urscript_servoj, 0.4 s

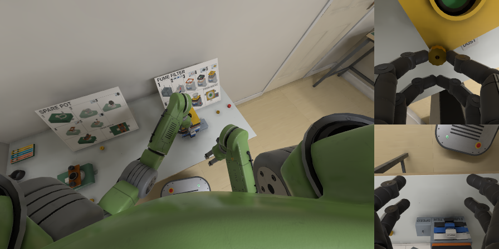R joints -3 -49 31 132 119 150 16, 233 -190 179, 0 0 -100, -26 97 0, 79, tips 18 -48 147, 18 47 146, -18 48 147, -18 -48 147. L joints -35 -15 60 59 131 133 -120, 413 -37 159, 0 0 -100, -28 -96 0, 19, tips 19 18 146, 18 -17 146, -18 -6 143, -18 6 143. Torso joints 817. Base. Camera 94 -11 863, 44 -7 -89, -17 -99 0
servoj([-0.0476, -0.8495, 0.5373, 2.2961, 2.0703, 2.6113, 0.2860]) # right
rq_move(95) # right
set_thumb([0.018, -0.048, 0.147]) # right
set_index([0.018, 0.047, 0.146]) # right
set_middle([-0.018, 0.048, 0.147]) # right
set_ring([-0.018, -0.048, 0.147]) # right
servoj([-0.6123, -0.2540, 1.0455, 1.0365, 2.2916, 2.3146, -2.0954]) # left
rq_move(217) # left
set_thumb([0.019, 0.018, 0.146]) # left
set_index([0.018, -0.017, 0.146]) # left
set_middle([-0.018, -0.006, 0.143]) # left
set_ring([-0.018, 0.006, 0.143]) # left
set_torso([0.817])
set_base([0.000, 0.000, 0.0000])

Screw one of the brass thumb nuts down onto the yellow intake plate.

servoj([-0.0481, -0.8498, 0.5359, 2.2977, 2.0711, 2.6100, 0.2875]) # right
rq_move(94) # right
set_index([0.018, 0.048, 0.146]) # right
servoj([-0.5893, -0.2985, 1.1363, 0.9614, 2.3252, 2.2589, -2.6727]) # left
rq_move(247) # left
set_thumb([0.019, 0.003, 0.141]) # left
set_index([0.018, 0.003, 0.138]) # left
set_middle([-0.018, 0.002, 0.139]) # left
set_ring([-0.018, -0.002, 0.139]) # left
set_base([0.000, 0.000, -0.0001])
